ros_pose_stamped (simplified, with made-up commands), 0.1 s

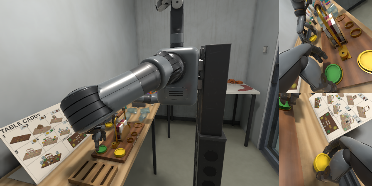R 554 -119 49, 0 2 -100, 70 71 1, 51, tips 17 13 124, 27 81 125, 6 80 125, -13 41 58. L 459 140 71, -2 -1 -100, -24 97 0, 72, tips 17 -2 123, 28 -90 125, 6 -91 124, -13 -40 66. Base. Camera 16 722 545, 30 -91 -27, -95 -29 -6
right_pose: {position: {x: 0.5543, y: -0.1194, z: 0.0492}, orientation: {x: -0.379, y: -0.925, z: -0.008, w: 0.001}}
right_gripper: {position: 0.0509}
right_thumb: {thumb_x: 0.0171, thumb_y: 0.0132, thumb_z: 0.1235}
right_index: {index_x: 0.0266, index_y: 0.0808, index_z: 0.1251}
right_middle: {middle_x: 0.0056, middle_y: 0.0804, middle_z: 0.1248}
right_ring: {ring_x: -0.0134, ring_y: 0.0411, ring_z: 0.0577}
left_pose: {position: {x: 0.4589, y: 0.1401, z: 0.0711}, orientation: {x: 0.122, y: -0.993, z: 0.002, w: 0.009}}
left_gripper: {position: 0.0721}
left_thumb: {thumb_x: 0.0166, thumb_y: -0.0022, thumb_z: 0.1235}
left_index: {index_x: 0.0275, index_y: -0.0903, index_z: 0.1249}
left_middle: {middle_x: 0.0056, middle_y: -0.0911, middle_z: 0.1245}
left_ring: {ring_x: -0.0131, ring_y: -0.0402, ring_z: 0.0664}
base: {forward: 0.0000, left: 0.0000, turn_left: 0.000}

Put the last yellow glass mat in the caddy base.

right_pose: {position: {x: 0.5251, y: -0.1388, z: 0.0726}, orientation: {x: -0.368, y: -0.929, z: -0.027, w: 0.020}}
right_gripper: {position: 0.0364}
right_thumb: {thumb_x: 0.0179, thumb_y: 0.0239, thumb_z: 0.1225}
right_index: {index_x: 0.0267, index_y: 0.0756, index_z: 0.1248}
right_middle: {middle_x: 0.0056, middle_y: 0.0739, middle_z: 0.1238}
right_ring: {ring_x: -0.0132, ring_y: 0.0411, ring_z: 0.0576}
left_pose: {position: {x: 0.4586, y: 0.1397, z: 0.0714}, orientation: {x: 0.122, y: -0.993, z: 0.002, w: 0.008}}
left_gripper: {position: 0.0726}
left_thumb: {thumb_x: 0.0167, thumb_y: -0.0017, thumb_z: 0.1234}
left_index: {index_x: 0.0278, index_y: -0.0905, index_z: 0.1249}
left_middle: {middle_x: 0.0056, middle_y: -0.0919, middle_z: 0.1241}
left_ring: {ring_x: -0.0133, ring_y: -0.0402, ring_z: 0.0666}
